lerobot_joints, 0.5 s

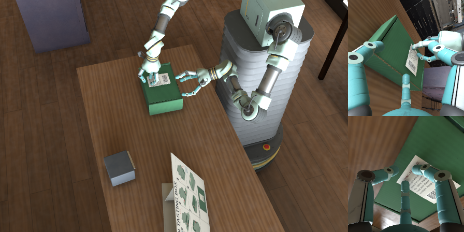R joints 93 0 -129 58 -90 65 38, 624 -21 102, 14 -1 -99, -99 3 -14, 31, tips 0 -24 146, 20 10 147, -20 10 147. L joints 39 37 -85 131 5 -98 -70, 482 90 145, 92 -18 -35, 35 -7 94, 90, tips 0 54 147, 46 -26 147, -46 -26 147. Torso joints 416. Base. Camera 905 1322 1586, -18 -58 -80, -96 29 1
{"right_j1.pos": 93.5, "right_j2.pos": -0.2, "right_j3.pos": -128.6, "right_j4.pos": 57.9, "right_j5.pos": -89.7, "right_j6.pos": 65.0, "right_j7.pos": 38.4, "right_grip.pos": 21, "right_thumb_x.pos": 0.0, "right_thumb_y.pos": -24.1, "right_thumb_z.pos": 146.1, "right_index_x.pos": 20.5, "right_index_y.pos": 10.2, "right_index_z.pos": 146.7, "right_middle_x.pos": -20.5, "right_middle_y.pos": 10.0, "right_middle_z.pos": 146.6, "left_j1.pos": 39.5, "left_j2.pos": 36.5, "left_j3.pos": -84.6, "left_j4.pos": 131.1, "left_j5.pos": 4.6, "left_j6.pos": -97.9, "left_j7.pos": -70.0, "left_grip.pos": 63, "left_thumb_x.pos": 0.0, "left_thumb_y.pos": 53.7, "left_thumb_z.pos": 147.0, "left_index_x.pos": 45.8, "left_index_y.pos": -25.6, "left_index_z.pos": 147.2, "left_middle_x.pos": -45.9, "left_middle_y.pos": -25.7, "left_middle_z.pos": 147.0, "t1.pos": 416.0, "forward.pos": 0.0, "left.pos": 0.0, "turn_left.pos": 0.0}

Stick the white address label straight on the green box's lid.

{"right_j1.pos": 95.8, "right_j2.pos": 2.0, "right_j3.pos": -129.8, "right_j4.pos": 69.7, "right_j5.pos": -93.3, "right_j6.pos": 61.2, "right_j7.pos": 49.5, "right_grip.pos": 26, "right_thumb_x.pos": 0.0, "right_thumb_y.pos": -24.2, "right_thumb_z.pos": 146.1, "right_index_x.pos": 22.0, "right_index_y.pos": 16.1, "right_index_z.pos": 148.2, "right_middle_x.pos": -22.6, "right_middle_y.pos": 14.3, "right_middle_z.pos": 147.9, "left_j1.pos": 45.5, "left_j2.pos": 60.1, "left_j3.pos": -83.1, "left_j4.pos": 137.0, "left_j5.pos": 3.5, "left_j6.pos": -77.9, "left_j7.pos": -71.1, "left_grip.pos": 100, "left_thumb_x.pos": 0.0, "left_thumb_y.pos": 82.0, "left_thumb_z.pos": 147.0, "left_index_x.pos": 70.5, "left_index_y.pos": -40.9, "left_index_z.pos": 146.3, "left_middle_x.pos": -70.6, "left_middle_y.pos": -41.0, "left_middle_z.pos": 146.1, "t1.pos": 415.9, "forward.pos": 0.1, "left.pos": 0.0, "turn_left.pos": 0.0}
